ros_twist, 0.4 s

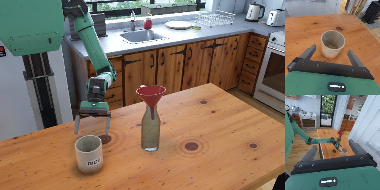R 365 -227 1464, 36 90 -22, 89 -27 35, 110. L 711 87 1040, 71 -43 -56, -51 -86 1, 110. Camera 1466 -109 1646, -75 43 -50, 49 87 2

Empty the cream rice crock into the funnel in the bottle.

right_twist: {linear: {x: 0.000, y: 0.000, z: 0.000}, angular: {x: 0.00, y: 0.00, z: 0.00}}
right_gripper: {position: 0.110}
left_twist: {linear: {x: 0.085, y: -0.051, z: -0.068}, angular: {x: 0.01, y: -0.01, z: 0.02}}
left_gripper: {position: 0.110}
